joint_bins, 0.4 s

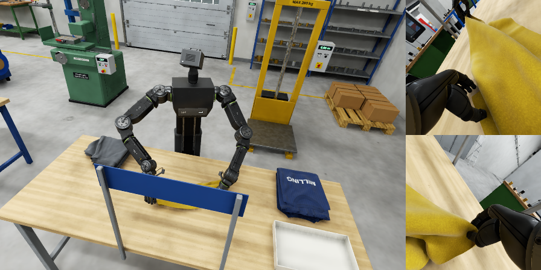R joints 63 49 -91 84 37 -38 58, 598 -261 84, 5 0 -100, 100 8 5, 1, tips 14 36 103, 17 51 105, 3 49 104, -11 45 102, -23 46 92. L joints 55 24 -80 56 90 -39 -42, 585 96 22, -2 3 -100, -48 87 4, 48, tips 13 -9 105, 18 -69 106, 3 -69 105, -10 -70 102, -23 -72 92. Torso joints 845. Base. Camera 1445 -180 1155, -80 16 -58, 14 99 7

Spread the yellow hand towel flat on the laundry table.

128 128 128 128 128 128 128 0 128 128 128 128 128 128 128 128 128 128 128 128 128 128 128 126 125 129 123 130 129 123 152 128 128 128 128 128 128 128 128 128 128 128 128 128 128 128 128 128 128 128
